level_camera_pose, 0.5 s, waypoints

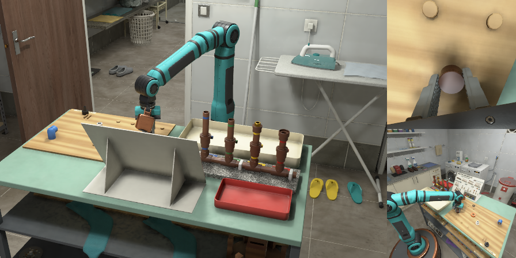R -189 926 1771, 0 100 0, 99 0 11, 32. Base. Camera 1811, 1 46 89, 100 -2 0
R453732693500600500599500511032 B500500500

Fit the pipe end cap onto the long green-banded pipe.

R455723690500600500599500511023
